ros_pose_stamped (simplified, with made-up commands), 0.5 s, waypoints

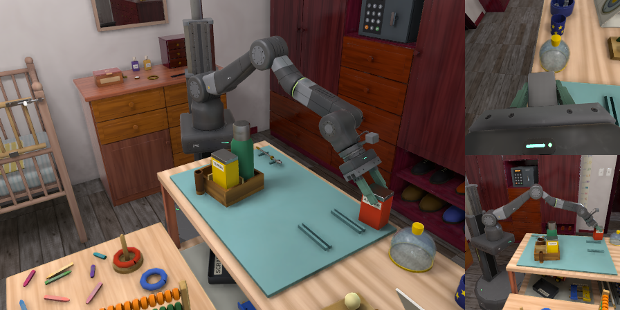R 845 398 884, 61 36 -71, 51 -86 0, 51. Camera 1601 -97 1468, -87 11 -47, 15 99 -4
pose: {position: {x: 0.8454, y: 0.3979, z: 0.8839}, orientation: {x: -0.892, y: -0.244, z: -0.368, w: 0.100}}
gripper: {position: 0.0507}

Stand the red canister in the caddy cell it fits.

pose: {position: {x: 0.8446, y: 0.3932, z: 0.9090}, orientation: {x: -0.892, y: -0.245, z: -0.367, w: 0.101}}
gripper: {position: 0.0427}
